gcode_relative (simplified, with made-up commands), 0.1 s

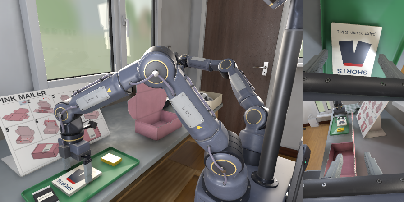R 593 -170 267, -5 91 -41, 100 6 0, 46. L 434 504 32, 0 0 -100, -99 -15 0, 110. Base. Camera -133 734 447, 66 -70 -28, -72 -69 1

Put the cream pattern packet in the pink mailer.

T2 G91 G1 X0.6 Y0.3 Z-3.9
